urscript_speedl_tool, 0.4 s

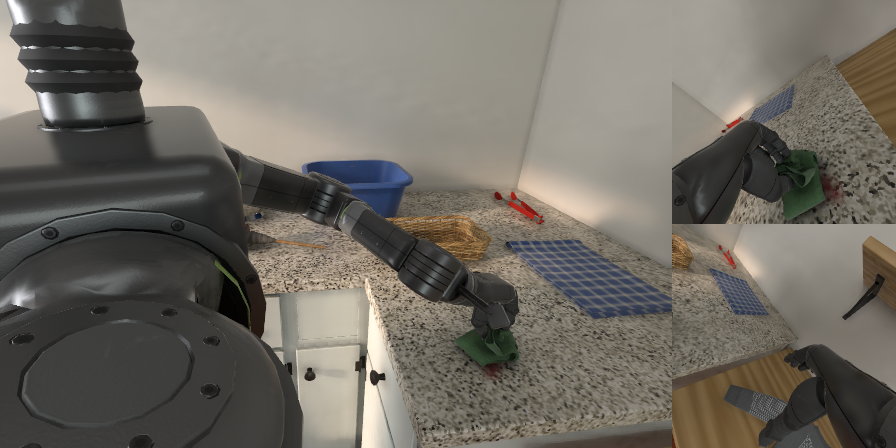R 423 279 200, 13 98 11, 76 -17 62, 96, tips 15 -12 123, 21 106 124, 4 106 125, -13 107 122, -28 104 102. L 283 416 482, 26 95 14, -85 30 -43, 23, tips 15 -27 124, 21 -66 126, 4 -65 125, -13 -64 122, -28 -70 110. Base. Camera 471, 0 41 91, 100 -1 0

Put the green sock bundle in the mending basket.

speedl(in_tool([0.000, 0.000, 0.000, 0.00, 0.00, 0.00]), a=5) # right
rq_move(0) # right
set_thumb([0.000, 0.000, 0.000]) # right
set_index([0.000, 0.000, 0.000]) # right
set_middle([0.000, 0.000, 0.000]) # right
set_ring([0.000, 0.000, 0.000]) # right
set_little([0.000, 0.000, 0.000]) # right
speedl(in_tool([0.000, 0.051, -0.012, -0.42, 0.00, 0.00]), a=5) # left
rq_move(180) # left
set_thumb([0.000, -0.005, 0.001]) # left
set_index([0.000, 0.006, 0.000]) # left
set_middle([0.000, 0.000, 0.000]) # left
set_ring([0.002, -0.010, 0.001]) # left
set_little([0.000, 0.000, 0.000]) # left
set_base([0.000, 0.000, 0.000])
